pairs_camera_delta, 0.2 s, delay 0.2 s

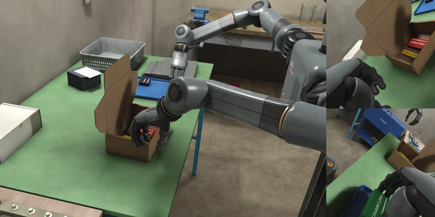R 78 -125 1474, -5 87 49, -23 47 -85, 54, tips 16 10 124, 27 81 125, 6 81 125, -15 75 121. L -30 92 872, -6 87 49, 78 34 -52, 31, tips 17 -23 123, 26 -70 124, 6 -70 125, -15 -70 121. Base. Camera 1548, 5 -87 -49

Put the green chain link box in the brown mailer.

R: position x=-4 y=+2 z=-11 rotation rx=-0.1 ry=+0.3 rz=-0.1 grip=-15 thumb thumb_x=+1 thumb_y=+13 thumb_z=-1 index index_x=-1 index_y=-8 index_z=+0 middle middle_x=+0 middle_y=-5 middle_z=-1 ring ring_x=+0 ring_y=+1 ring_z=+0 | L: position x=+0 y=+0 z=+0 grip=+1 thumb thumb_x=+0 thumb_y=+0 thumb_z=+0 index index_x=+0 index_y=+0 index_z=+0 middle middle_x=+0 middle_y=-1 middle_z=-1 ring ring_x=+0 ring_y=+0 ring_z=+0 | base forward=+0 left=+0 turn_left=+0.0
